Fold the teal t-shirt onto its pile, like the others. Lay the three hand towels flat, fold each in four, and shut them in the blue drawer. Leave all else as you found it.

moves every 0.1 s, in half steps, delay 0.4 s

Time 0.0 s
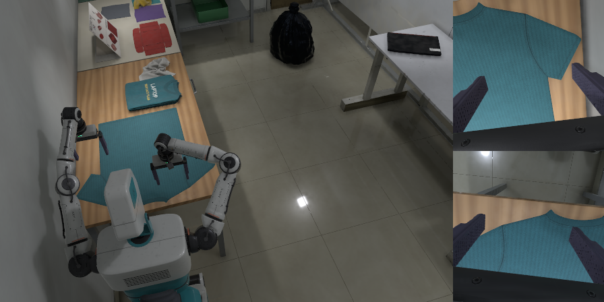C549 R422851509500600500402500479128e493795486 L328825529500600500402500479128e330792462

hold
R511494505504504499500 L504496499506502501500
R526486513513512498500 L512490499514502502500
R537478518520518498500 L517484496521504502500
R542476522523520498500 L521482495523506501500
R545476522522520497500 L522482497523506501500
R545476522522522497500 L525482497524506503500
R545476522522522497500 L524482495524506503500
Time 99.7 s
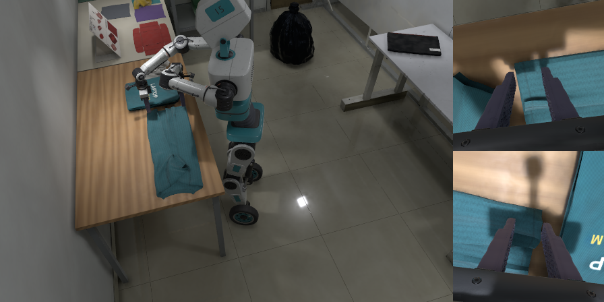C549 R362885674500600500475500597040e424794709 L415885686500600500524500403040e416786618

R496538488 L500536493e495532493
R495542489 L500540493
R495532493 L501532494
R498526497 L502526499e499528496
R499520498 L501520502e500520497
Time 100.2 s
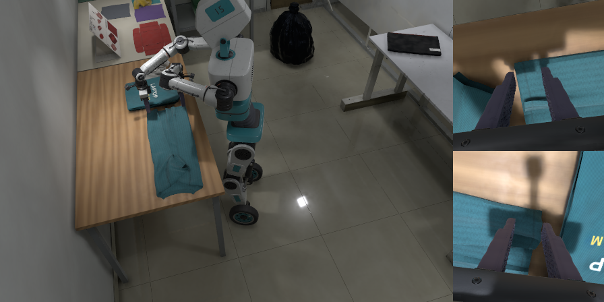C549 R362888673500600500475500597040e424798706 L415888685500600500525500403040e415790617

R500514500 L500514500
R500510500 L500508500
L500506500
hold
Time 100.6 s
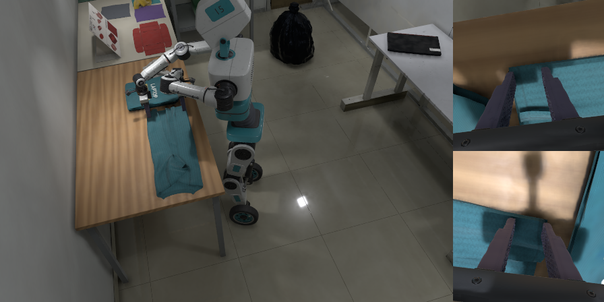C549 R361894672500600500475500597040e425802703 L415894685500600500525500403040e415794617

hold
R502506499502500499494 L500506497502500499494
R500506497502500499490 L500506497502500499490
R500508497 L500506497
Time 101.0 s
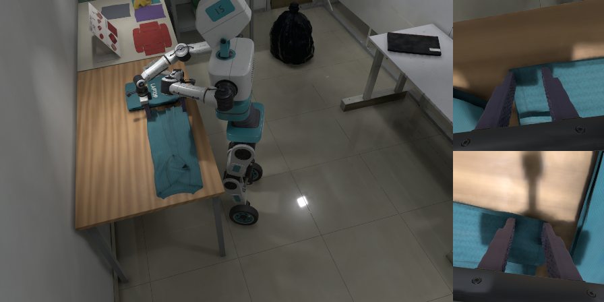C549 R361896671500600500475500597040e425803702 L415896685500600500525500403040e415796617

R502508496500498500490 L502506496499500498490
L501506494
R502506499500500500490 L501506494500500500490
R503506498 L502506496498500501490
R502506499500500500495 L500506497499500498495
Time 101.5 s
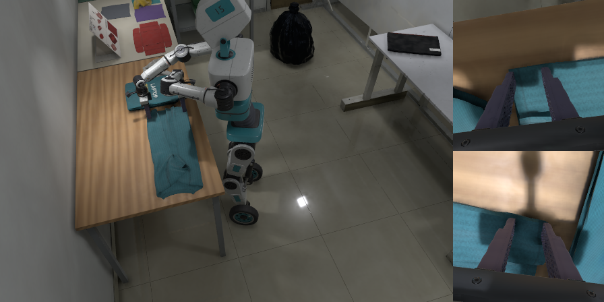C549 R361896671500600501475499597039e425803701 L415896684500600501525501403040e415795616

R502506499 L500506497499500498500
R500506497500500500495 L499506496500500500495
L501506494
R502506499500500500494 L500504497500500500494
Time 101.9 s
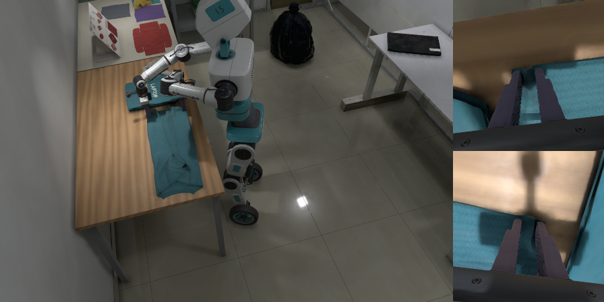C549 R361896671500600500475500597021e425803701 L415896684500600501525501403021e415795616

R502506496500500500494 L499504496499500498494
hold
hold
L500506497
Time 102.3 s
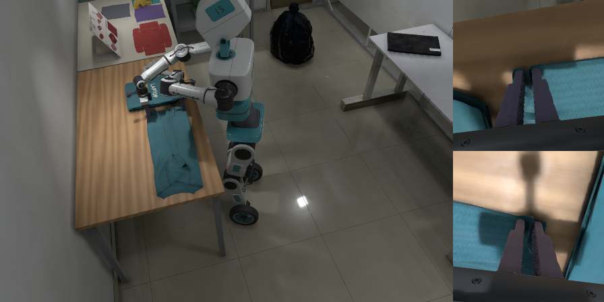C549 R361896670500600500475500597013e425803701 L415896683500600501525501403012e415795615

R502506499499500498490
hold
hold
hold
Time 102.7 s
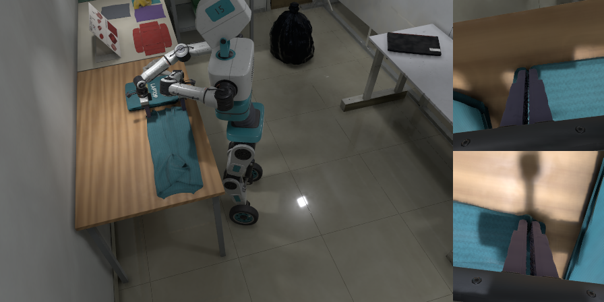C549 R361896670499600500475499597006e425803701 L416896683500600500525500403004e415795615

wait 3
R502496499 L499494498
R500484500 L500482500
R500474503 L501470502498500501495
R500466503 L501464502
R498460501496502498500 L501460502503500500500
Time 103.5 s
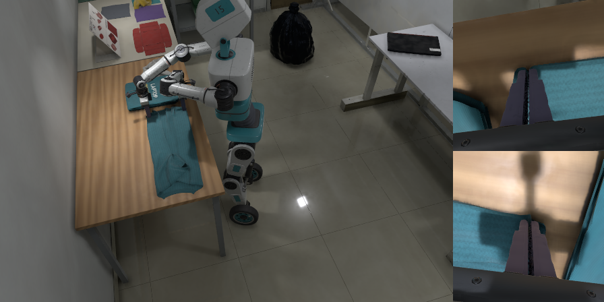C549 R361896670500600500475500597003e425803701 L416896683500600500525500403004e415795615

R496456501490502497500 L498458501506500501500
R496454501488500496500 L500454503508500501500
R496448501488500496500 L500448503508500501500e494462477
R493444500488500496500 L501442502508500501500e496458481
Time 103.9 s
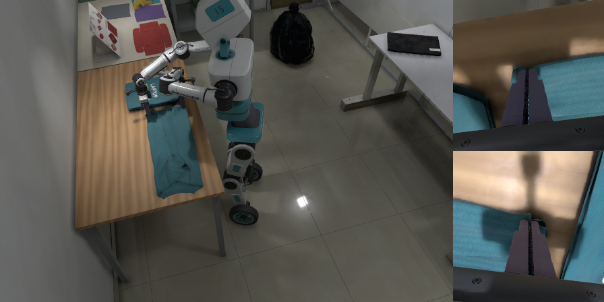C549 R361891670500600500475500597003e424799703 L416890683500600500525500403003e414792615

R493444500489500495500 L500444500506500501500
R496466501493500497500 L500466500503500500500
R499488498
hold
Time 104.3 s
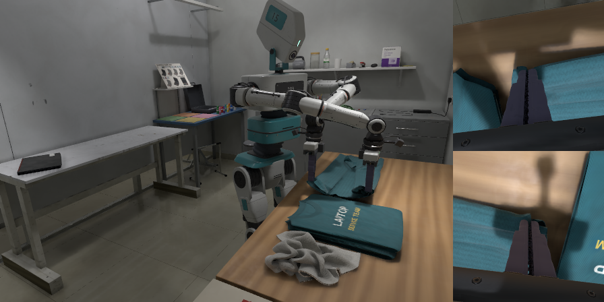C516 R635619516504600507449508415003e564533535 L587619546498600495551505586002e641524595

hold
hold
hold
hold
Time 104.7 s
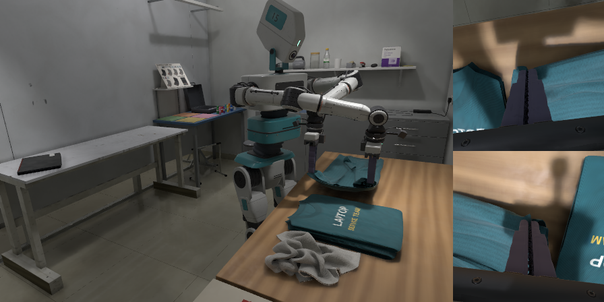C516 R636611515507599512449514415002e563531534 L587611546496600493551508586002e643519597

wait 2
R500472500502500498500 L498472500498500502500
R502444500505500497500 L498444502495500503500
R504434501507500495500 L500434502495500503500
R504440503509500495500 L502442502495500503500
R502446502507500495500 L504446503495500503500e515466519
R504450503507498495500 L501450504495500505500
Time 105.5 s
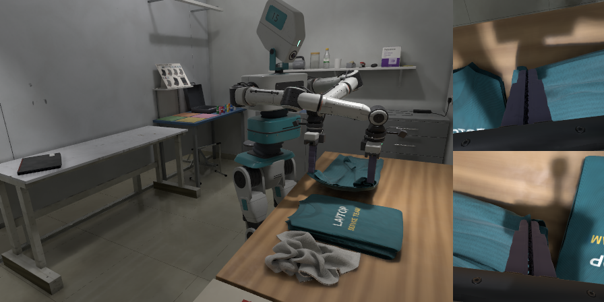C516 R636609515507599513449515415002e562530534 L587609546496600492551509586002e644518598

R503456505507498495500 L503456507495500503500
R503462505507500495500 L505462509495500503500
R507468509505502495500 L508468513
R511470516501502492500 L513472520500500500500
